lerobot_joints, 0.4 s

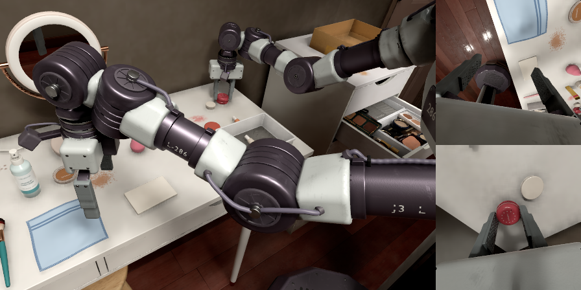R joints 40 22 38 54 -49 -102 -103, 539 -506 766, 0 0 -100, 94 34 0, 43. L joints 60 -8 -10 51 11 -112 16, 677 103 917, 0 0 -100, 24 -97 0, 104. Torso joints 709. Camera 434 435 1359, 8 -75 -65, -98 -18 9
{"right_j1.pos": 39.8, "right_j2.pos": 22.4, "right_j3.pos": 37.7, "right_j4.pos": 54.1, "right_j5.pos": -49.3, "right_j6.pos": -102.0, "right_j7.pos": -103.3, "right_grip.pos": 41, "left_j1.pos": 60.5, "left_j2.pos": -8.2, "left_j3.pos": -9.6, "left_j4.pos": 51.2, "left_j5.pos": 11.1, "left_j6.pos": -112.2, "left_j7.pos": 15.7, "left_grip.pos": 100, "t1.pos": 709.2}

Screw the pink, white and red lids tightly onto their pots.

{"right_j1.pos": 37.0, "right_j2.pos": 21.1, "right_j3.pos": 34.7, "right_j4.pos": 57.8, "right_j5.pos": -34.8, "right_j6.pos": -100.8, "right_j7.pos": -83.6, "right_grip.pos": 31, "left_j1.pos": 60.8, "left_j2.pos": -8.3, "left_j3.pos": -9.6, "left_j4.pos": 50.5, "left_j5.pos": 11.1, "left_j6.pos": -111.8, "left_j7.pos": 15.8, "left_grip.pos": 100, "t1.pos": 708.8}
